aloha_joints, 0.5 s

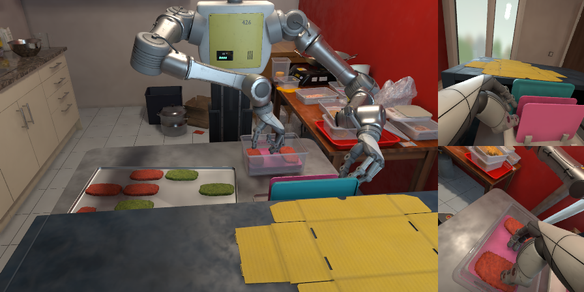R joints 83 29 -94 116 71 -53 15, 467 72 75, 2 -31 -95, -5 95 -31, 51, tips 13 17 134, 26 85 136, 7 85 135, -11 43 71. L joints 25 49 -33 100 38 -31 70, 731 256 118, 28 -68 -68, -96 -22 -18, 14, tips 16 -35 134, 25 -66 135, 7 -66 135, -11 -43 71. Torso joints 841. Base. Camera 1420 -132 614, -87 4 -48, 5 100 -1
[0.439, 0.852, -0.570, 1.744, 0.659, -0.532, 1.230, 0.14, 0.016, -0.035, 0.134, 0.025, -0.066, 0.135, 0.007, -0.066, 0.135, -0.011, -0.043, 0.071, 1.442, 0.505, -1.648, 2.020, 1.243, -0.926, 0.256, 0.50, 0.013, 0.017, 0.134, 0.026, 0.085, 0.136, 0.007, 0.085, 0.135, -0.011, 0.043, 0.071, 0.841, 0.000, 0.000, 0.000]

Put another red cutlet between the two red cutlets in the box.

[0.439, 0.851, -0.570, 1.745, 0.658, -0.534, 1.231, 0.14, 0.016, -0.035, 0.134, 0.025, -0.066, 0.135, 0.007, -0.067, 0.135, -0.011, -0.043, 0.071, 1.300, 0.669, -1.537, 2.132, 1.090, -0.748, 0.302, 0.74, 0.011, 0.005, 0.134, 0.026, 0.097, 0.136, 0.007, 0.097, 0.135, -0.011, 0.043, 0.071, 0.841, 0.000, 0.000, 0.000]
